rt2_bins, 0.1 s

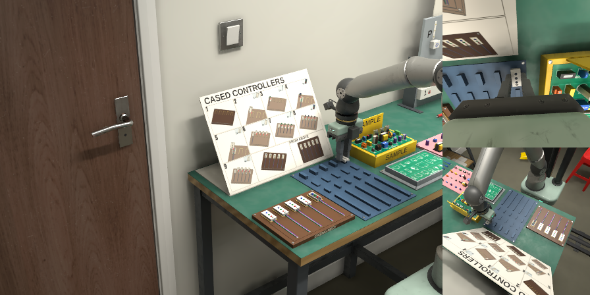R 543 -69 23, 0 0 -100, 1 -100 0, 20. Camera -548 1130 857, 74 -50 -45, -56 -83 -2

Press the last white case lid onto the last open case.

0 127 130 132 128 128 128 223
